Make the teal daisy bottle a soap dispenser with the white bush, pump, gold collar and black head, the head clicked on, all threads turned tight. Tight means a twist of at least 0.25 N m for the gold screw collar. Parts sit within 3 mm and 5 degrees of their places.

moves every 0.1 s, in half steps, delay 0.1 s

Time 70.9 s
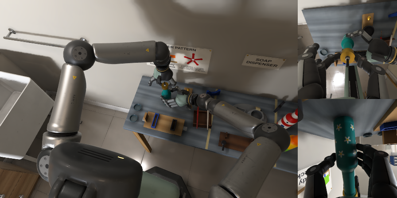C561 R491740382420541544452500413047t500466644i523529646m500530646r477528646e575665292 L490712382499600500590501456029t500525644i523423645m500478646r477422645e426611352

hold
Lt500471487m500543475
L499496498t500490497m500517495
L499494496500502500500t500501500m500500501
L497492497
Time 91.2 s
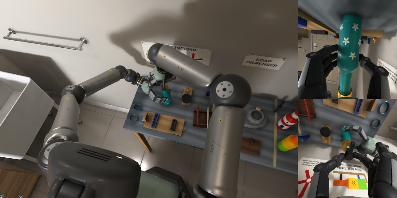C561 R489703382495598519400496496016t500486642i523578645m500520645r477578645e536615309 L488739382584531455547500588047t500535645i523471646m500470646r477473646e384679355

hold
Rt500521489m500463481 Lt500483496i500509498m500509498r500508498
Rt500500499m500499500 Lt500499500i500501500m500501500r500501500
Rt500499500m500500501 Lt500501500i500499500m500499500r500499500
Rm500500499
Rt500501499m500500499 Lt500500499i500499500m500499500r500499500
Rt500500499 Lt500501500i500499500m500499500r500499500
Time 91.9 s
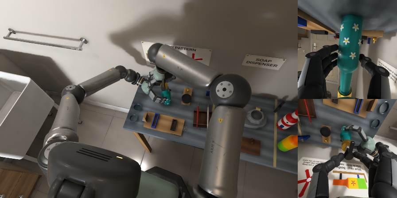C561 R489702382495598519400496496021t500484642i523578645m500523646r477578645e536614309 L489739382584531455547500588051t500538645i523469646m500468647r477471647e384679355

Rt500496500i500502499m500503500r500502499 Lt500504500i500495500m500495500r500495500
Rt500487502i500512494m500508500r500512494 Lt500508500i500490500m500491500r500486500
Rt500481502i500514492m500512500r500514492 L501498496t500511500i500488500m500488500r500485500
Rt500483502i500514492m500511500r500514492 Lt500512500i500487500m500488500r500486500
Rt500489501i500513491m500506500r500513491 Li500490500m500490500r500491500
Ri500511492r500510492 Lt500504500i500494500m500494500
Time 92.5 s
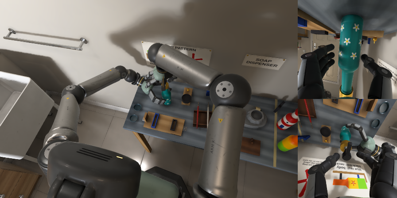C561 R489702382495598519400496496047t500468644i523591638m500533646r477592638e536614309 L489739382584532455547500588073t500547645i523457647m500457647r477456647e384679355

Ri500507494 Lt500501500
Rr500503497
R503490495 L490494503
R503474495i500503497r500503498 L471486513
R503454489i500503497e496472489 L451472523502498501500
